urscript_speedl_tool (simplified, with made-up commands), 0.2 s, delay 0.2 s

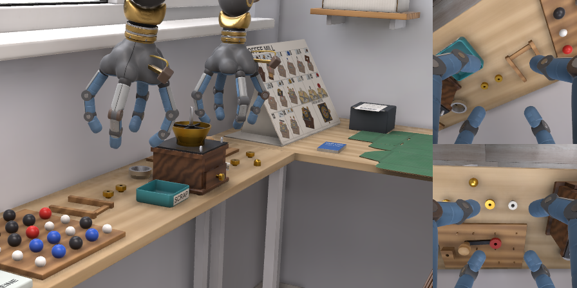R 43 335 1710, -1 100 -2, -94 -2 -33, 96, tips 0 -59 179, 57 0 179, 0 57 179, -57 0 179. L -163 300 1359, -15 99 8, -19 5 -98, 97, tips 0 59 179, 58 0 179, 0 -57 179, -58 0 179. Camera 461, 1 23 97, 100 -4 0

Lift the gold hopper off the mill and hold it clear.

right: speedl(in_tool([0.145, 0.161, -0.092, 0.01, -0.04, 0.00]), a=5)
right: rq_move(122)
right: set_thumb([0.000, 0.000, 0.000])
right: set_index([0.000, 0.000, 0.000])
right: set_middle([0.000, 0.000, 0.000])
right: set_ring([0.000, 0.000, 0.000])
left: speedl(in_tool([0.033, 0.030, -0.061, -0.01, -0.12, 0.41]), a=5)
left: rq_move(122)
left: set_thumb([0.000, 0.000, 0.000])
left: set_index([0.000, 0.000, 0.000])
left: set_middle([0.000, 0.000, 0.000])
left: set_ring([0.000, 0.000, 0.000])
